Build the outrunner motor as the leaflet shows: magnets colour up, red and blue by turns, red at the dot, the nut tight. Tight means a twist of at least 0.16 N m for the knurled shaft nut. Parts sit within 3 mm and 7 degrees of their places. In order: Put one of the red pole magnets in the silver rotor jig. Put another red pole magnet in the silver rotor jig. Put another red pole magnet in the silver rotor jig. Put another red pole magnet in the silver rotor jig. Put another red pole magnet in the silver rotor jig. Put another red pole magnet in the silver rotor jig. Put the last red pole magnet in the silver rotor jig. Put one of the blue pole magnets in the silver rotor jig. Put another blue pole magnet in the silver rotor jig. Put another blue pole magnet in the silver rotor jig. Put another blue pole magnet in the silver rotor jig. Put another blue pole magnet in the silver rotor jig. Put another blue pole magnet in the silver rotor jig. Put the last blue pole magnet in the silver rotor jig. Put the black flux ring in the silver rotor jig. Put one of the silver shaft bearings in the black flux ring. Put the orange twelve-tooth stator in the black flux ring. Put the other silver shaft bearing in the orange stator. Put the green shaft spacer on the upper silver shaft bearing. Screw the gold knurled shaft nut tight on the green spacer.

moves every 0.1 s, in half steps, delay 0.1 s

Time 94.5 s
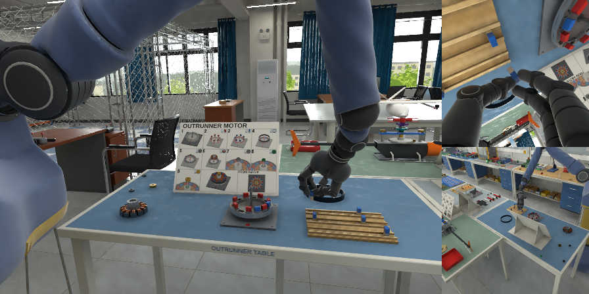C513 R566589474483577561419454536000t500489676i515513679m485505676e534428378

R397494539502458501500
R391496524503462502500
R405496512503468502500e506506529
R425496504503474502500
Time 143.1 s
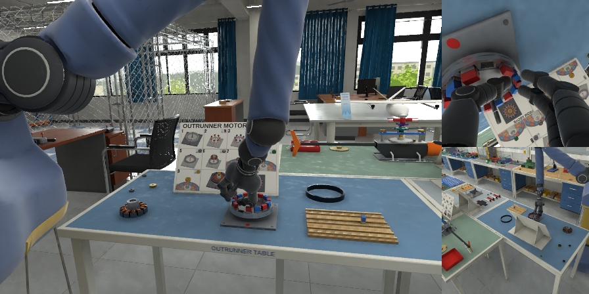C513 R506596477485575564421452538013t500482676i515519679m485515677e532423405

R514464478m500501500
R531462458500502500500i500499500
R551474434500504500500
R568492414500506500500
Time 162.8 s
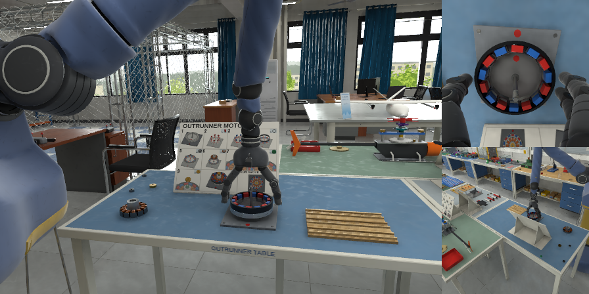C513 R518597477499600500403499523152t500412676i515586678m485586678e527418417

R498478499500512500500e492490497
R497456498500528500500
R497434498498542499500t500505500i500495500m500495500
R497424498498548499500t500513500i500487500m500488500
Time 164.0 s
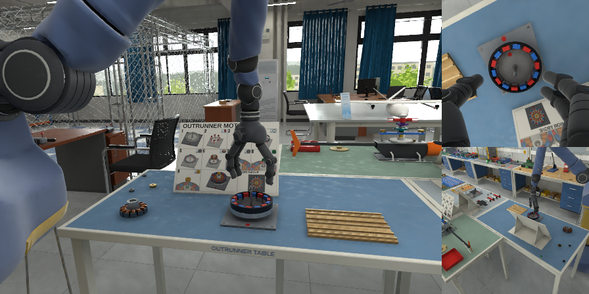C513 R518577477500600500423500563100t500433677i515555678m485556678e518405407

Rt500509500i500488491m500488494 B500503502
Rt500509500i500487484m500488488 B500510509
Rt500510500i500488486m500487484 B499521518
Rt500510498i500489491m500489488 B498533527
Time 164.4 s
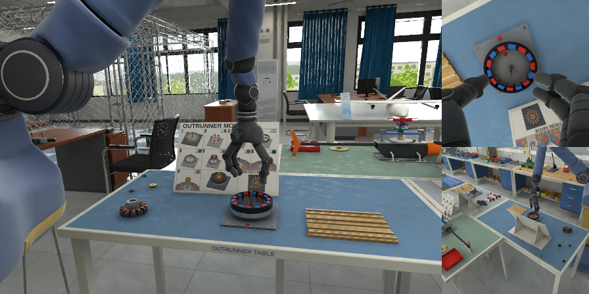C513 R514577480500600501421499562071t500444677i515537666m485539669e516404408

Rt500511492i500490497m500490494 B497544535
Rt500512486i500489499m500491498 B496552543
Rt500512484i500495499m500494499 B496558549
R502498497t500511490i500495500m500495500 B495563552
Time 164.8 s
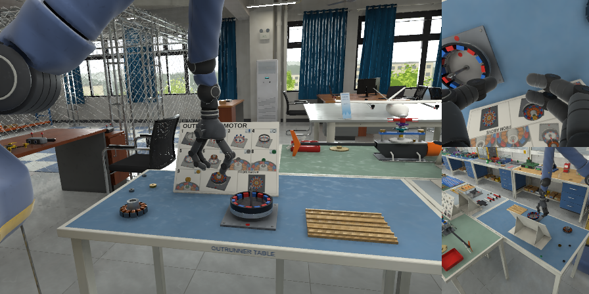C513 R482577497500600500415500553043t500460666i515524660m485527660e495404424

Rt500509495i500497500m500495500 B495566554
Rt500507499 B495567555
Rt500505500m500497500 B495565554
Rt500506500 B495561550
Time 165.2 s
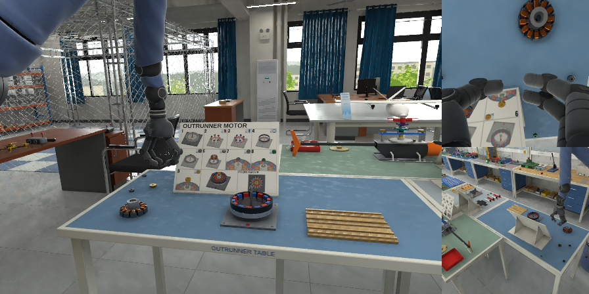C513 R434577514500600500408500538028t500471659i515521660m485522660e459404444

R501498498500500500500t500503500 B496555545
Rt500504498i500497499m500497499 B497546539
Rt500501500i500499500m500499500 B498536531
Rt500504499i500497499m500497499 B498526521
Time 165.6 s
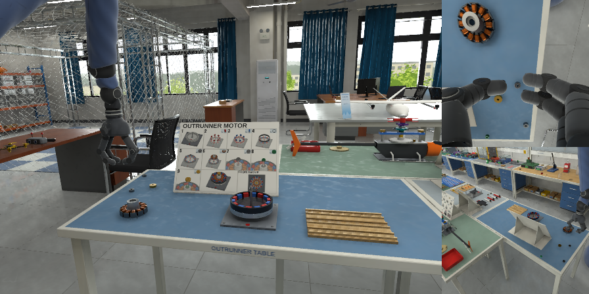C513 R398576522500600500404500527023t500475658i515520660m485520660e426404457

Rt500502501i500501501m500501501 B499515511
Rm500501500
hold
Ri500501500m500501500
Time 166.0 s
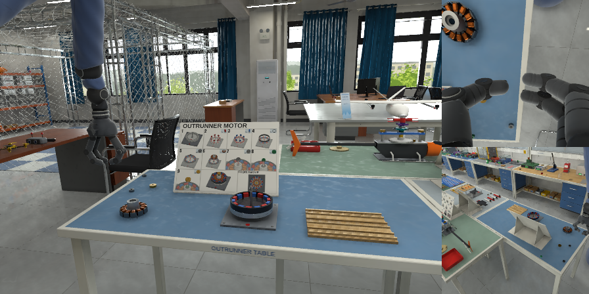C513 R385577524500600500403500523019t500478659i515520660m485520660e415405460

hold
hold
R500504500
R510518507
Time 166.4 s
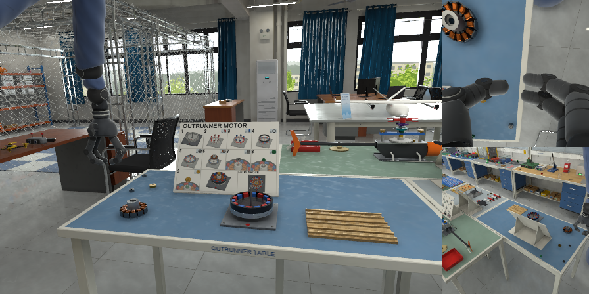C513 R385577524500600500403500523020t500478659i515521660m485520660e415404460

R523542519
R535562530
R542576538e526570556
R545578543e523574557
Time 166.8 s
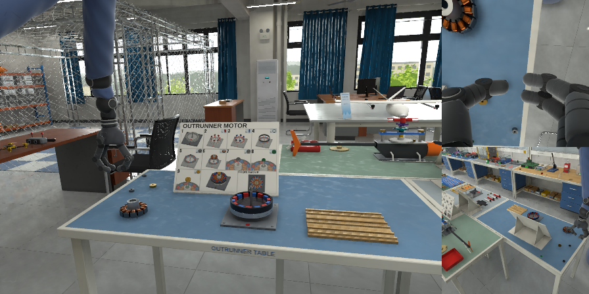C513 R391588529500600500403500524020t500478659i515521660m485520660e419412466

R542576541e525576551
R540570534e524572542
R528548523e517554530
R515524511e514536515
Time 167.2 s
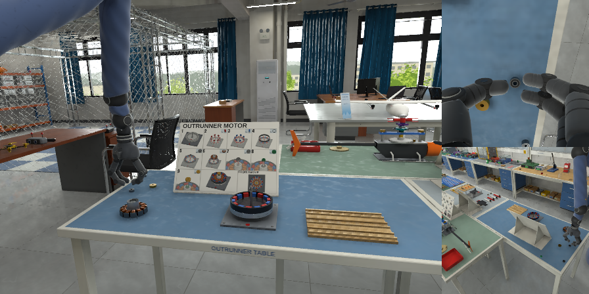C513 R400604538500600499403500524020t500478659i515521660m485520660e423426477

R503506502
hold
hold
hold
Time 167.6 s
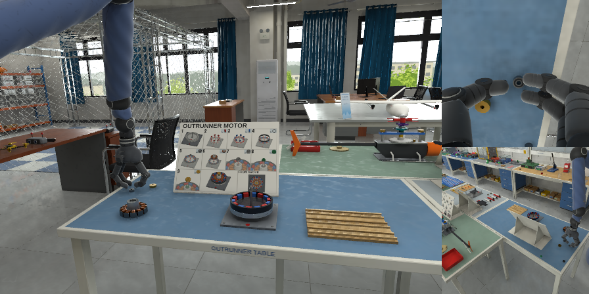C513 R401606539500600500403500524020t500478659i515521660m485520660e425430478

hold
R498496499
R496496499
hold
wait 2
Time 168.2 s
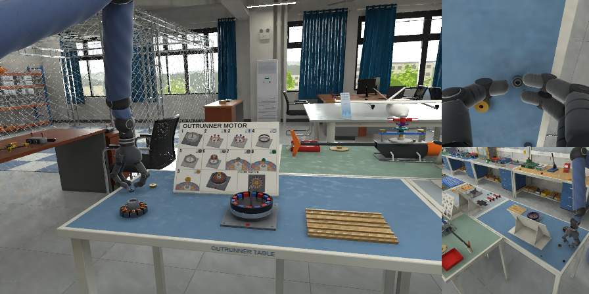C513 R401606539500600500403500524020t500478659i515521660m485520660e425430478

R498498499
R497502500
R496506502
R497508500
R497508498
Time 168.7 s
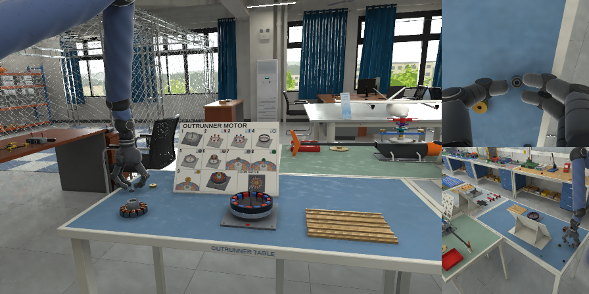C513 R401608540500600500403500524020t500478659i515521660m485520660e425431479

R497508498
R500508497
R500508497
R500508497
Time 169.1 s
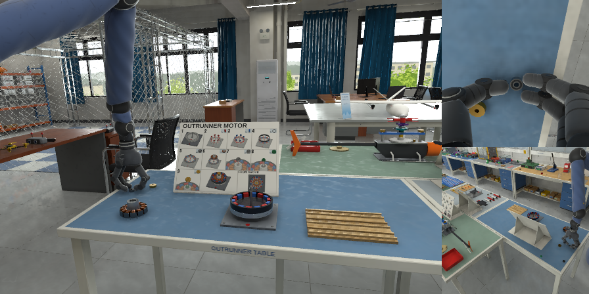C513 R401610540500600500403500524020t500478659i515521660m485520660e426433480

R500508497
R500508497
R500496497
R497496498
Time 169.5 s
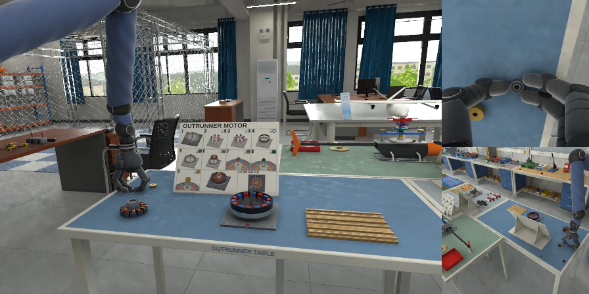C513 R401612540500600500403500524020t500478658i515520660m485520660e426435481

hold
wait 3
Rt500502500i500499500m500499500
Rt500505500i500495500m500495500
hold
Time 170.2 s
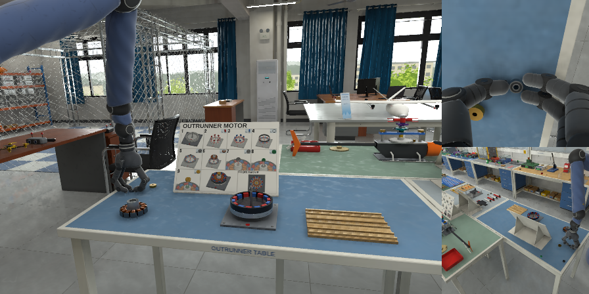C513 R400612540500600500403500524018t500479658i515520660m485520660e426435481

R498496499t500504500i500495500m500495500
Rt500499500i500500499m500500499
Rt500500499i500500499m500499499
Rm500500499
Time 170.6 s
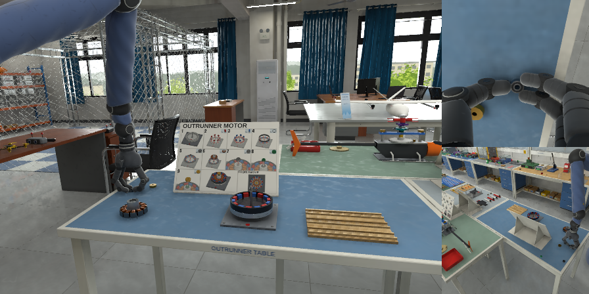C513 R400612540500600500403500524013t500481659i515517660m485517660e426435481

Rt500502499i500499500m500499500
hold
hold
Rm500498500
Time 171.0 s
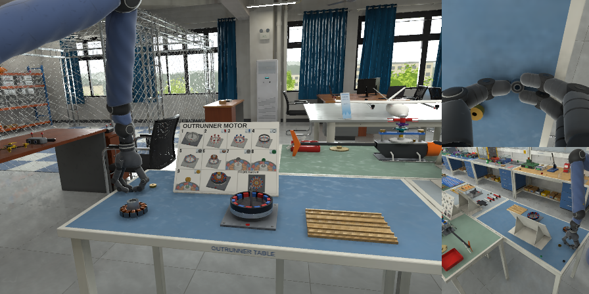C513 R400612540500600500403500524013t500482658i515517660m485517660e426435481

hold
R500496497i500498500
R501496496
hold
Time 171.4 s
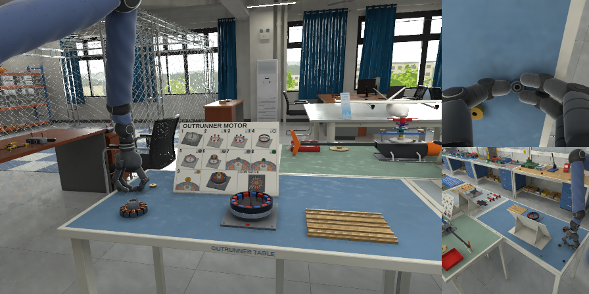C513 R400612540500600500403500524012t500482658i515517660m485516660e426435481

hold
R500492497
R500484497
R508470493
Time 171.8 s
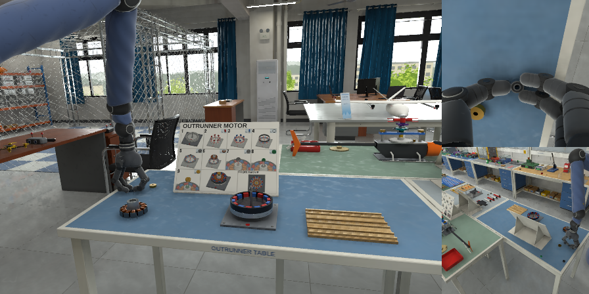C513 R400611540500600500403500524012t500482658i515516660m485516660e426435480

R519460487
R546452472
R575452456e500454453
R596452447
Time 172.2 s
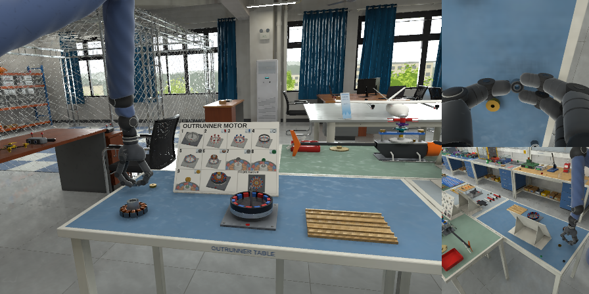C513 R408603536500600500403500524012t500482658i515516660m485516660e426428474

R606452444
R608452441498500499500
R609452439e496462452
R608452441e495466456
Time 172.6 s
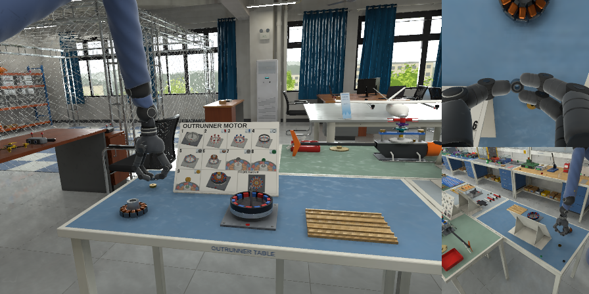C513 R430593524500600500403500523012t500482658i515516660m485516660e426416460

R608454441e499472457
R609462439e504484464
R609474439e509496472
R608484441e515506479
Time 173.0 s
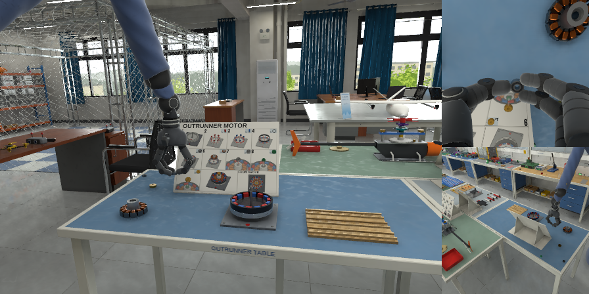C513 R454585511500600500403500523012t500482658i515516660m485516660e425408450

R608492441e520516483
R609496439e524522488
R609498439e525526489
R609496439e529528491
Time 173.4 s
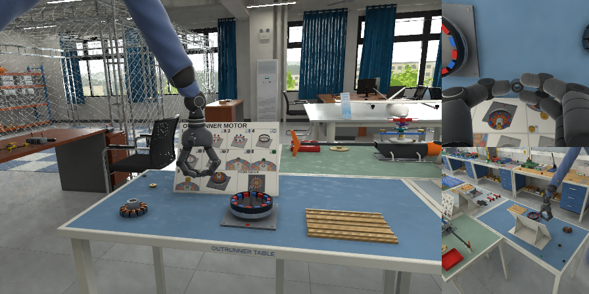C513 R475584500500600500403500523012t500482658i515516660m485516660e428409444

R608496438e530534493
R607496439e532538491
R605498441e535542493
R600496445e534542495
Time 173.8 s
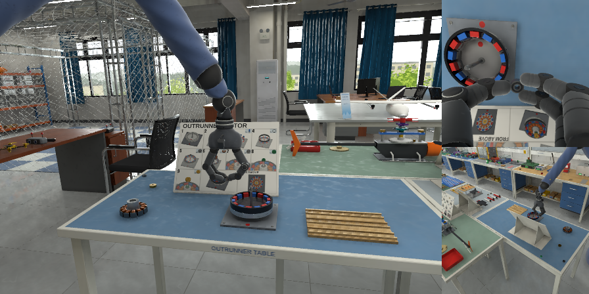C513 R502584486500600500403500523012t500482658i515516660m485516660e433414441

R587496452e532542496
R558496465e523534499
R530496483
R509496492
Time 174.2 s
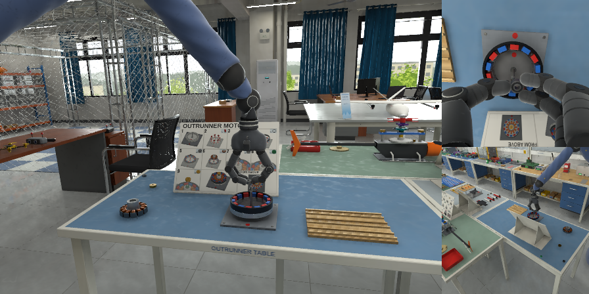C513 R518584477500600500403500523012t500482658i515516660m485516660e438419439

hold
R498496499
hold
hold
hold
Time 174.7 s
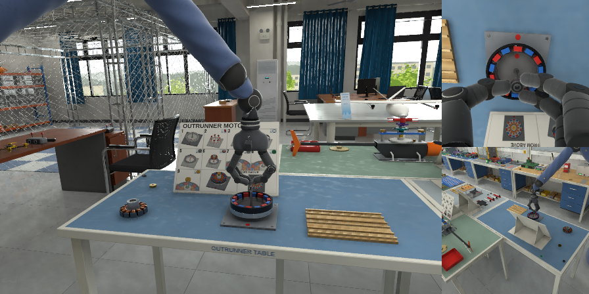C513 R519584477500600500403500524012t500482658i515516660m485516660e438420438

R497498500
hold
hold
Rt500501500i500499499m500498498
hold
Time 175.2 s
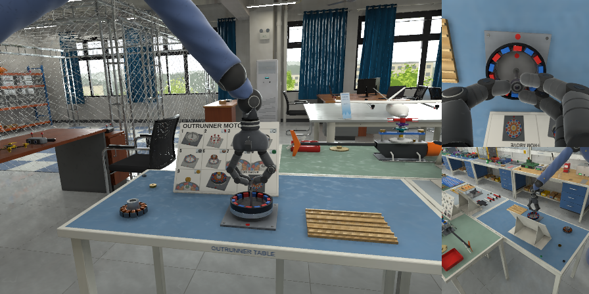C513 R519584477500600500403501524012t500482658i515516660m485516660e438420438

hold
R500496500
hold
R500498500
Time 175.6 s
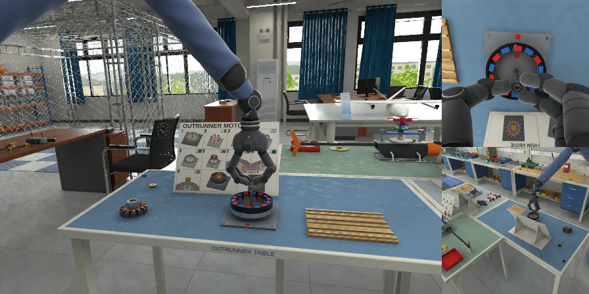C513 R519584477500600500403501524012t500481659i515516660m485516659e438420439

R500500500
R500502500
R498504499
R498506499
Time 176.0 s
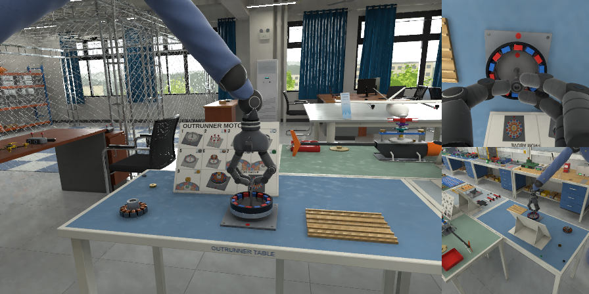C513 R519585477500600500403500523012t500481659i515516660m485516659e438421439

R498506499
R498506499
R498506499
R498506499
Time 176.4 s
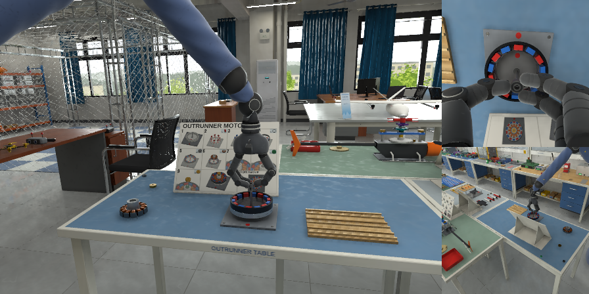C513 R519586477500600500403500524012t500481659i515516660m485516659e439422439

R498508499
R497506498
Rm500499500
hold
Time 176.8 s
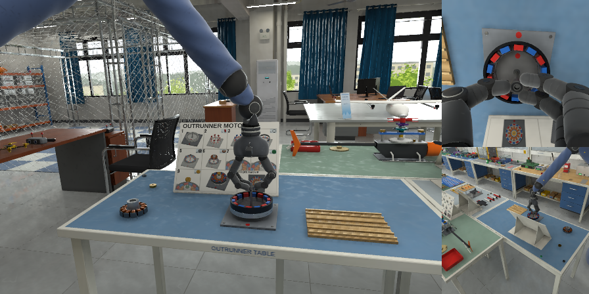C513 R519589477500600500403500524012t500481659i515516660m485516659e440423439

R498496499
hold
R498502499
R498510499
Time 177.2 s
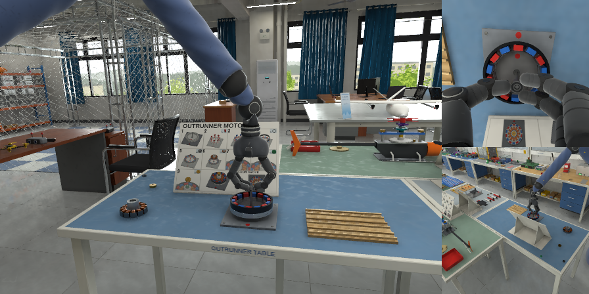C513 R519589477501600500403501524012t500481659i515516660m485516660e440423439

R498526499
R498544499
R498548499
R498536499
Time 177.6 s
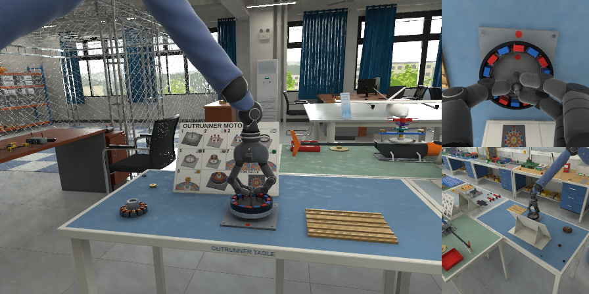C513 R519595477500600500403500524012t500481659i515516660m485516660e442428440

R498516499
hold
hold
hold
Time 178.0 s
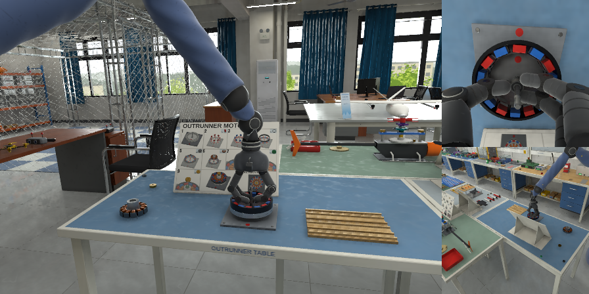C513 R519600477500600500403500524012t500481659i515516660m485516660e444431441

hold
R498496499m500499500
R498494499t500499500i500499500m500499500
Rt500498500i500502500m500502500
